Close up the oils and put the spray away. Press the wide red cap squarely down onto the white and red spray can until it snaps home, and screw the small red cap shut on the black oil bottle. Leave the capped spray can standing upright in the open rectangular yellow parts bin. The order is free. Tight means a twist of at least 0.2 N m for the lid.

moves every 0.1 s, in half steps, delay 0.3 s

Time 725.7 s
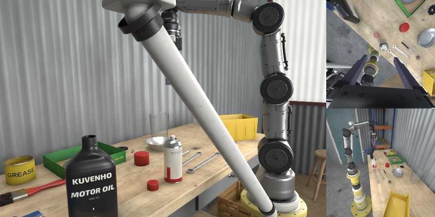C509 R505509432499600499508501600080e571466407

hold
R496502499500494500500
R493506495500486500500
R485514490500470500500
R476524484500452500500
R473534482500438500500
R474540483500430500500
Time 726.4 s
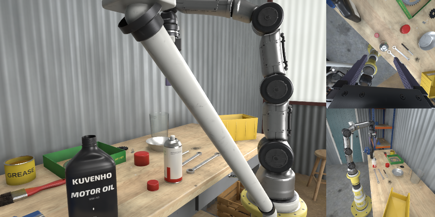C509 R503511431499600499496501600080e570466407

R480540485500426500500
R483540489500424500500
R485540490500424500500
R487538490500424500500
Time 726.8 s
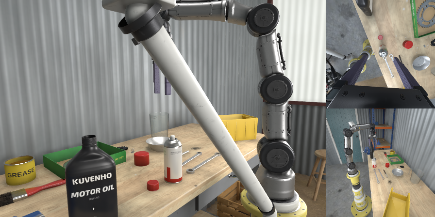C509 R498519427500600499448501586080e567467407

R488538493500424500500
R490538494500424500500
R491538494500424500500
R491536494499424502500
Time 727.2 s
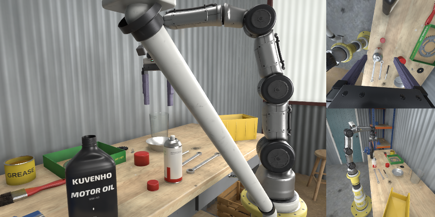C509 R495527425501600499410501544080e565467407

R491536494499424502500
R493536495500424500500
R493536495500424500500
R493536497500424500500
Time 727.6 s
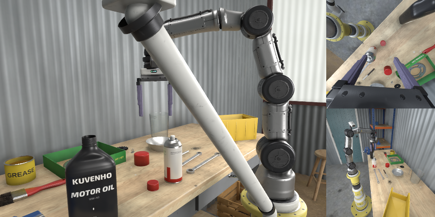C509 R493535424500600499401500488080e563468407

R495536496500424500500
R495536496500424500500
R494536498499424502500
R496538499500424500500
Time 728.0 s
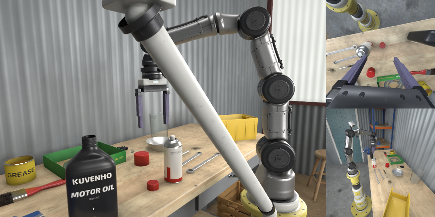C509 R492542423501600500419501442080e562468408

R496536499500424500500
R497538497500424500500
R497538497499424502500
R496538499499424502500
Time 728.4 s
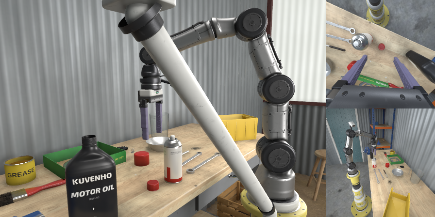C509 R491550423501600500463501407080e559469408

R496538499500424500500
R496540499500424500500
R498542499500424500500
R498544499500424500500
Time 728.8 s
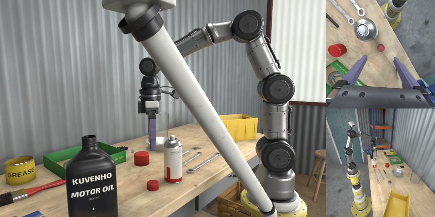C509 R490560422500600500526500403080e556471408

R498544499500422500500
R499548497500422500500
R499548497500428500500
R500548500500434500500
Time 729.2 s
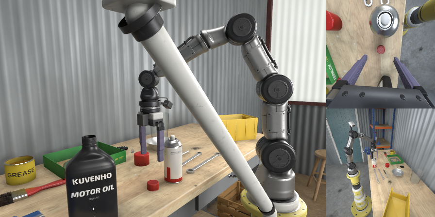C509 R489569422500600500575500433080e552472409

R500538500499448502500
R500524500499468502500
R500512500500484500500
R500506500500492500500
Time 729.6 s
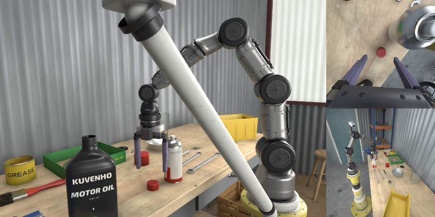C509 R489579422500600500597500476080e548475410

hold
hold
hold
R502514501500500500478
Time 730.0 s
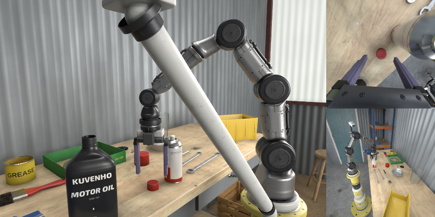C509 R489581422500600500599500484080e547475410

R502530501
R502540501
R502544501
R502538501
R500528500
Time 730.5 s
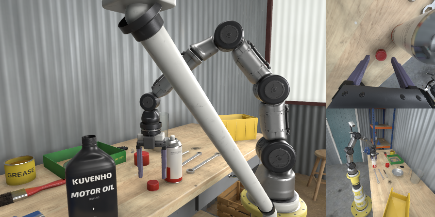C509 R489585422500600500599500484059e545476411

R500516500
hold
hold
R500498500500500500460
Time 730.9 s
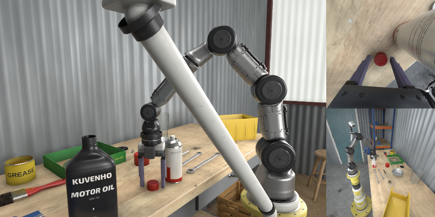C509 R490593422500600500599500484058e541479411

R500498500500500500460
R500500500500500500460
R500500500500500500460
hold
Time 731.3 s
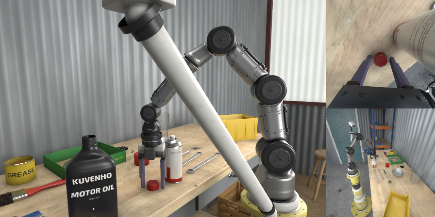C509 R490593422500600500599500484047e541479412

hold
R499488497500494500500
R494472493500488500500
R486448481500474500500
R481430467500460500500
R475418455500448500500
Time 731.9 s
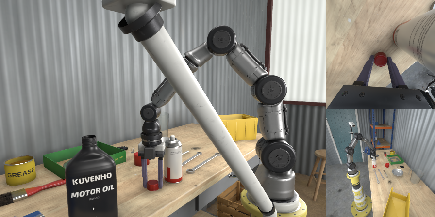C509 R489591421500600500599500487039e542478411

R468418450500442500500
R467422448500438500500
R467426448498438499500
R467430448498438499500
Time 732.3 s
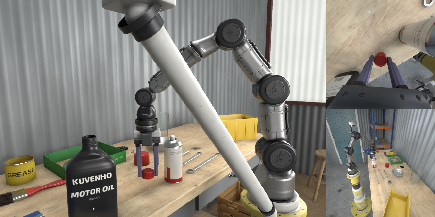C509 R485575414500600500598500519039e547474407

R467432448500438500500
R466432445500436500500
R464432445500436500500
R460430443498438499500
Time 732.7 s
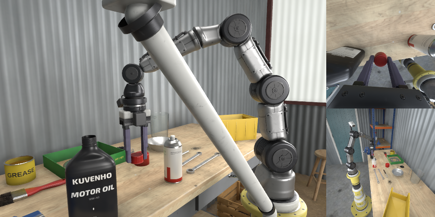C509 R477559403500600500579500561039e546473403

R459428440498440499500
R461432441500446500500
R463442446500454500500
R470460462500468500500
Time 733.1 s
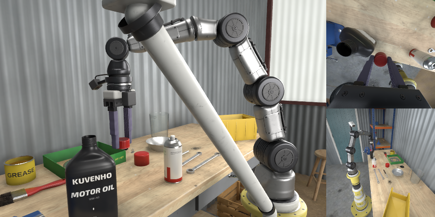C509 R469544390500600500542500591039e540475398

R480478479500484500500
R489490491500494500500
R495496496498498499500
hold
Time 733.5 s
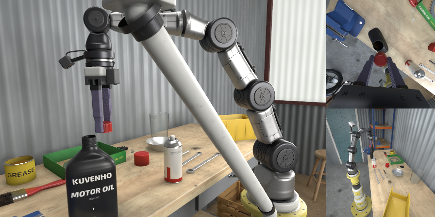C509 R462533380500600501513499599039e533479394

hold
hold
R489502500501500507500
R478506500503498514500
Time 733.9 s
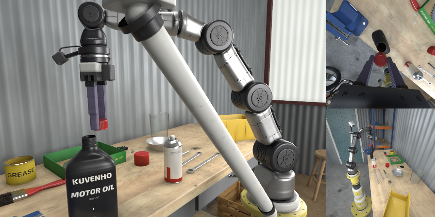C509 R461532379501600500512500599039e532480394

R474508500503498520500
R476510501503500525500
R482512501502502522500
R489514500501500518500
R496512499
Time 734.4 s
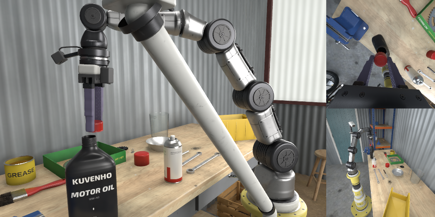C509 R457533380489599501511500599039e536477394

R498510499
R496508500
R493506501500500494500
R493508501499500482500
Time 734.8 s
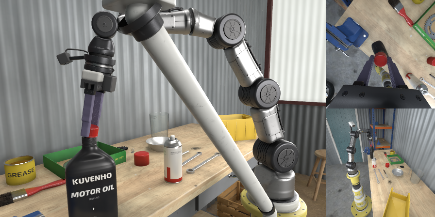C509 R455536379479598502511500599039e539476395

R493510501496500473500
R497516501496500473500
R500522500497500480500
R498520499497500490500
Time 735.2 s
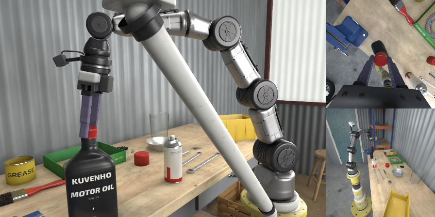C509 R454537380488599502511499599039e531480394

R498520499
R498520499499500497500
hold
hold
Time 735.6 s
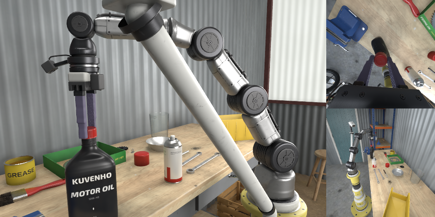C509 R454537380499600500511500599039e526483393

R498506499
R500492500500500500500
R504488501501500513500
R506488500501500529500
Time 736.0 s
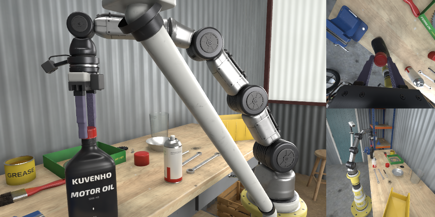C509 R454537380499600500511500599039e525484393

R506496500503500529500
R504502501504500523500
R500506500
R498508499500500504500
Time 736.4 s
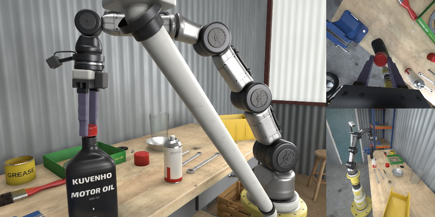C509 R455535380486599501511500599039e536477394

R496508500500500500500
R493504501499500493500
R493504501497500481500
R496506500496500473500
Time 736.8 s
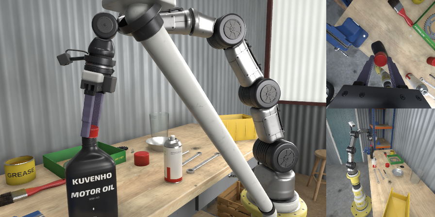C509 R455537380479598503511500599039e539476395

R498512499498500473500
R500514500497500480500
R500510500
hold
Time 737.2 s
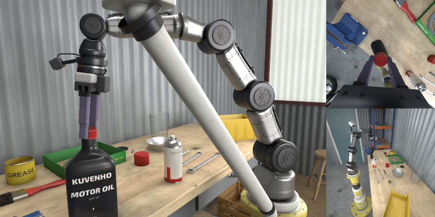C509 R454538380494600501511500599039e528482394

hold
R501510498
R501518498500508500500
R501516498500546500500
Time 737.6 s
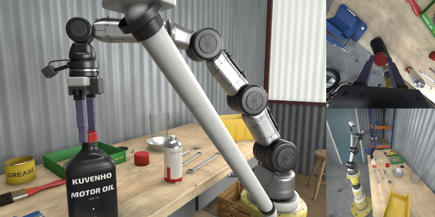C509 R454539380500600500511500599039e525484394

R500512500501586498500
R498512499501606498500
R499514497501610498500
R499514497500610500500
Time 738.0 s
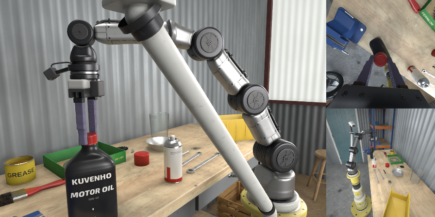C509 R454541380499600500533500594039e526484394

R500514500498612499500
R498516499498612499500
R498516499499612497500
R498516499498610499500
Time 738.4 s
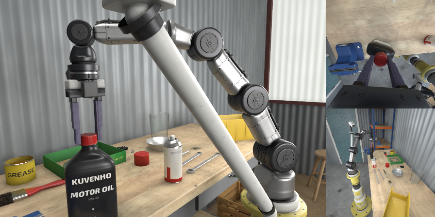C509 R454541380499600500587500550039e526484393

R498518499500610500500
R498518499501612498500
R497518501500612500500
R497520501500612500500
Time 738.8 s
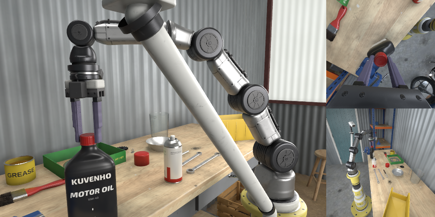C509 R454541380499600500592500461039e526484394

R497520501498612499500
R499520502500612500500
R500522500501610498500
R499522502499610497500
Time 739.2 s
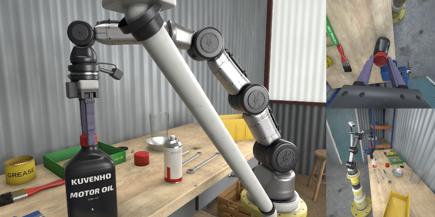C509 R454541380499600500534500406039e526484394

R499522502499612497500
R499524502499612497500
R500524500500608500500
R500526500500594500500
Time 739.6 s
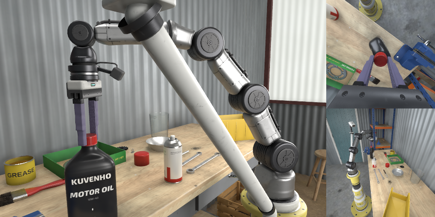C509 R454541380499600500455500411039e526484394

R499528502499580497500
R499528502499572497500
R500530500499570497500
R502532501499570497500
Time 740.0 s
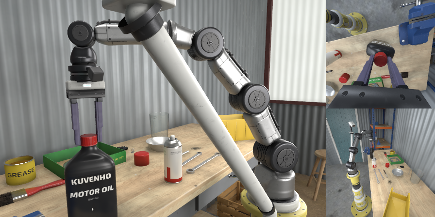C509 R454542380499600500407499464039e526484394

R502534501499566497500
R502534501499544497500
R502532501
hold
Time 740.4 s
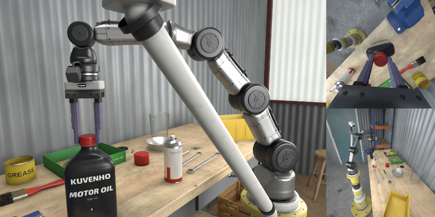C509 R454542380499600500401499513039e526483394

hold
R502520501
R502510501
R502504501
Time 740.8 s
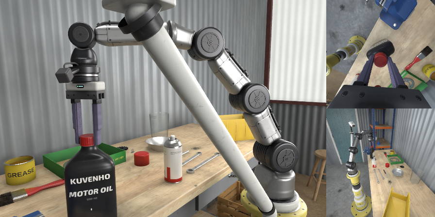C509 R454542380498600500403499525039e526483394

R502500501501502498514
hold
hold
hold
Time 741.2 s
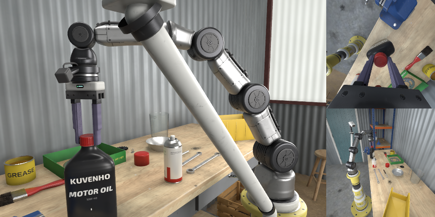C509 R454542380499600500403499526038e526484394

R500498500
hold
hold
hold
R503494510500504500528
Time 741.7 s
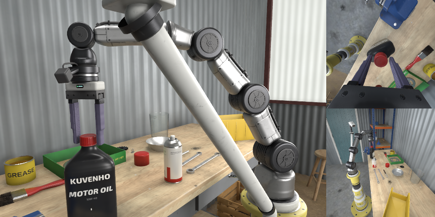C509 R454542380500600500404500527052e526484394

R505490524498510499500
R513496548496520500500
R519508570492530503500
R521518586491540505500
R523524593491546507500
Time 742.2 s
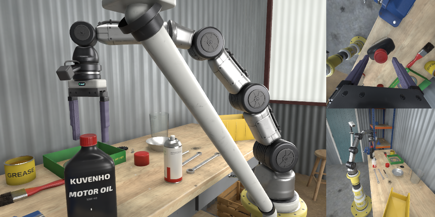C509 R455541384500600499405500532078e527483395

R522530595491550507500
R522532595490554509500
R521534597489556511500
R519534596491558511500
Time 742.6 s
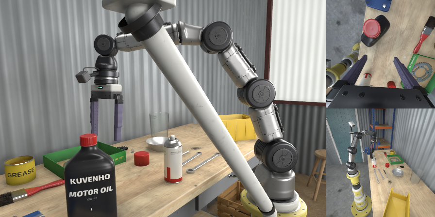C509 R460545402494600493419499559080e535478404

R518536594493558512500
R520536594495558513500e527488524
R519538596497558514500
R519540598498558514500
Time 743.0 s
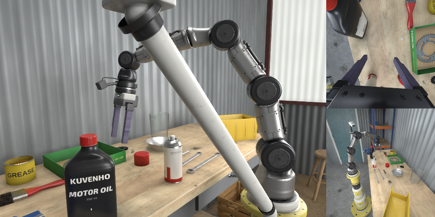C509 R465554426480598490456500590080e545475413

R520540599500556515500
R520540599501554513500
R520542599502552512500
R519542596504548512500
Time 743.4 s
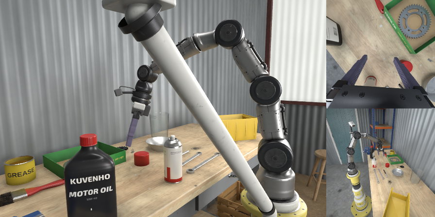C509 R469562447467595499499500600080e549474418

R520542588504542510500
R517538576503534508500
R511530552503522503500
R505518530503512503500
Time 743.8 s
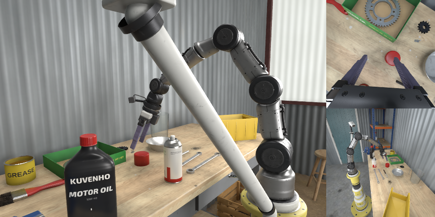C509 R473571468461591514534500594080e549476424

R503508514504506501500
R502504505
hold
hold
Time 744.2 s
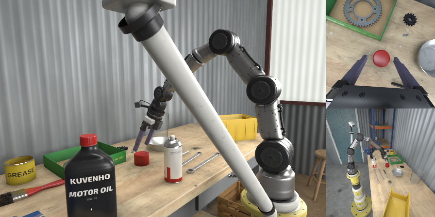C509 R475576476461590520545500589080e547478427

R500500500
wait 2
R497512503
R493524506
R492536503
R495544502
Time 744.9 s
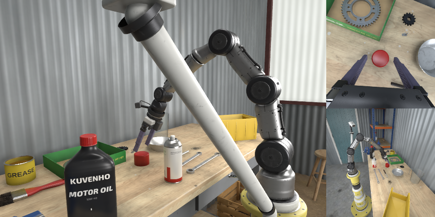C509 R475577476461590520545499589080e547478428

R497548503
R499548502
R498534499
R500522500
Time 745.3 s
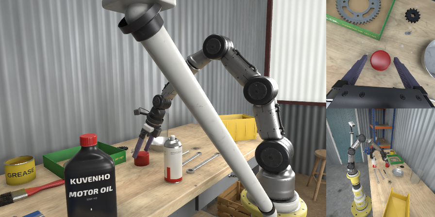C509 R474586477461590520545499589080e542482431

R500510500
hold
hold
R500500500500500500478
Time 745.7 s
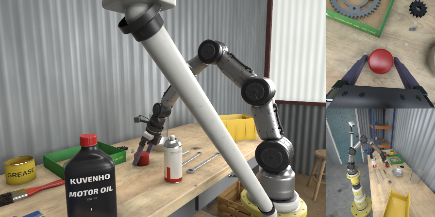C509 R474592477461590520545499589080e540484433

hold
hold
hold
hold
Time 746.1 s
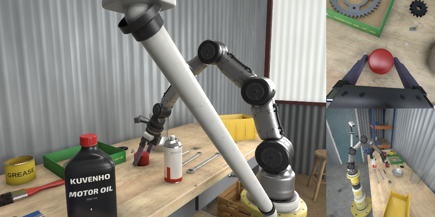C509 R474592477461590520545499589065e540484433

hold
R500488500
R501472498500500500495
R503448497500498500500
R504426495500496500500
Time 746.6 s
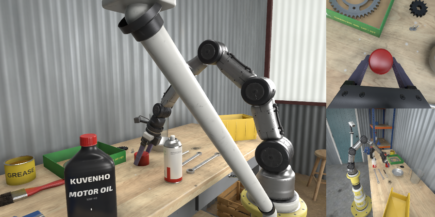C509 R474591477461590520545499589062e540484433

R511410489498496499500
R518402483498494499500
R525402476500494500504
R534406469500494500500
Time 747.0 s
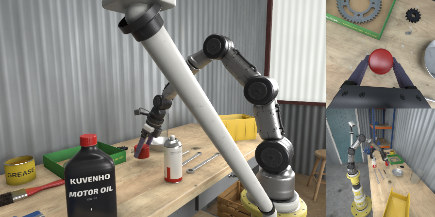C509 R474579476461590519543499590063e547478428

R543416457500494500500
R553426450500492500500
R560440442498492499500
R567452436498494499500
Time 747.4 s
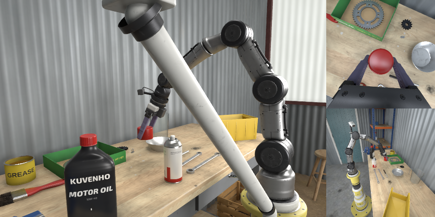C509 R481558470460590518539500592065e561471417

R571466432500494500500
R573480430500492500504
R574494429499492497500
R573504426499494497500
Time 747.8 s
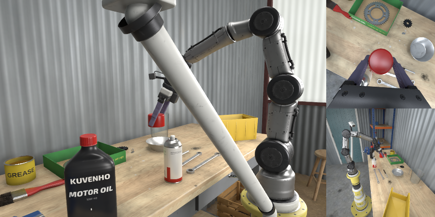C509 R492546459459590515535500594062e574468407

R568512433498496499500
R558516442498496499500
R538516459
R522512477
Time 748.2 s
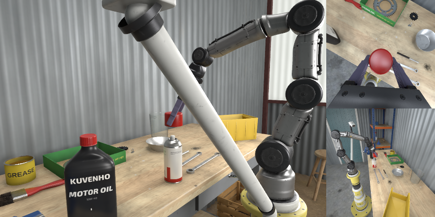C509 R510544441458590514530500595061e597470391

R511506489
R504502495500498500500
hold
hold
